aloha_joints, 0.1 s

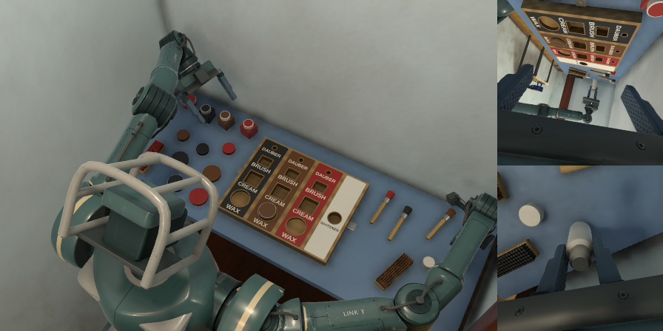R joints 87 57 -91 50 -89 87 -82, 531 -533 77, 0 0 -100, 97 -26 0, 31. L joints 114 -5 139 58 74 109 44, 540 206 199, -23 -75 -63, 97 -25 -5, 110. Torso joints 335. Base. Camera -171 -427 1369, 43 33 -84, 52 -85 -7
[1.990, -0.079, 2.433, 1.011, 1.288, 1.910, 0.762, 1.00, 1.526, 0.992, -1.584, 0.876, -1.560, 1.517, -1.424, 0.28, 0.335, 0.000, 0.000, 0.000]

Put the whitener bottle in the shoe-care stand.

[1.990, -0.079, 2.433, 1.011, 1.288, 1.910, 0.762, 1.00, 1.565, 1.034, -1.576, 1.047, -1.571, 1.564, -1.294, 0.19, 0.335, 0.000, 0.000, 0.000]
